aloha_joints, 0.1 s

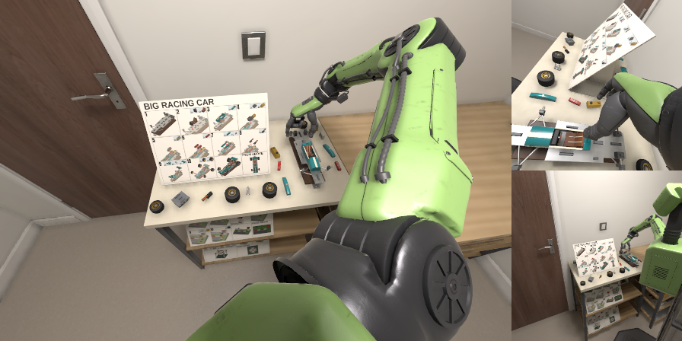R joints -54 117 61 63 87, 439 -513 131, -18 10 -98, 71 70 -6, 46, tips 15 5 124, 15 90 126, 6 43 74, -10 40 66. Torso joints 661. Base. Head -38 52. Camera 109 -46 609, 48 -38 -79, -61 -79 0
[-0.936, 2.043, 1.073, 1.095, 1.510, 0.48, 0.015, 0.005, 0.124, 0.015, 0.090, 0.126, 0.006, 0.043, 0.074, -0.010, 0.040, 0.066, 0.661, 0.000, 0.000, 0.000, -0.662, 0.909]

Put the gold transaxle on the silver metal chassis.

[-0.912, 2.034, 1.166, 0.908, 1.653, 0.41, 0.015, 0.009, 0.124, 0.015, 0.086, 0.125, 0.006, 0.043, 0.075, -0.010, 0.040, 0.066, 0.661, 0.000, 0.000, 0.000, -0.662, 0.909]
